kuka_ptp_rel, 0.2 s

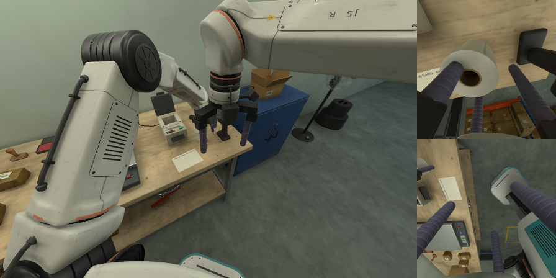R joints 136 15 80 99 101 105 -134, 428 76 345, 0 0 -100, 0 -100 0, 116. L joints 131 4 3 81 19 -55 61, 707 213 78, 5 -15 -99, 76 -63 14, 83. Torso joints 769. Camera 135 24 630, 68 21 -70, 29 -96 0

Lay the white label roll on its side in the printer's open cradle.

L: PTP_REL {A1 1.64, A2 6.05, A3 1.32, A4 0.36, A5 2.55, A6 0.12, A7 -1.80}
L: GRIP(74.3)
